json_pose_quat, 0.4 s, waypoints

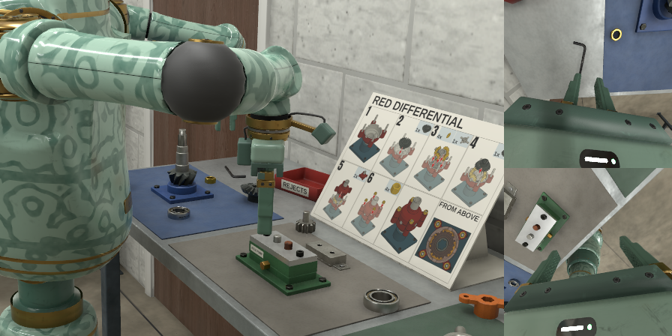R 388 -137 162, 0 0 -100, 0 -100 0, 110. L 276 623 124, 0 -1 -100, -96 -27 1, 26. Base. Camera 390 -1222 540, -2 96 -27, 100 3 3
{"right": {"position": [0.388, -0.137, 0.162], "rotation": [0.000, 1.000, 0.000, 0.000], "gripper": 0.110}, "left": {"position": [0.276, 0.623, 0.124], "rotation": [0.005, 0.796, -0.605, 0.002], "gripper": 0.026}, "base": [0.000, 0.000, 0.000]}

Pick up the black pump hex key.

{"right": {"position": [0.388, -0.138, 0.162]}, "left": {"position": [0.290, 0.633, 0.059], "rotation": [-0.001, 0.796, -0.605, 0.003]}}
